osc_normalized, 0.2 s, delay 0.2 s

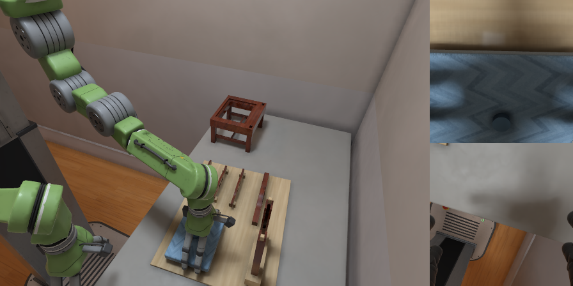R 440 -151 129, 0 1 -100, 39 -92 -1, 126, tips 18 -74 147, 18 74 147, -18 74 147, -18 -74 147. L 606 85 33, 1 0 -100, 13 -99 0, 126, tips 18 87 137, 18 -86 139, -18 -86 139, -18 87 138. Base. Camera 810 -264 735, -33 69 -64, 90 43 0

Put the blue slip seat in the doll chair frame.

[0.000, 0.000, 0.000, 0.000, 0.000, 0.000, -1.00, 0.000, 0.000, 0.000, 0.000, 0.000, 0.000, 0.000, 0.000, 0.000, 0.000, 0.000, 0.000, 0.000, 0.000, 0.000, 0.000, 0.000, 0.000, -1.00, 0.000, -0.002, -0.005, 0.000, 0.086, 0.041, 0.000, 0.085, 0.041, 0.000, -0.083, 0.042, 0.000, 0.000, 0.000]
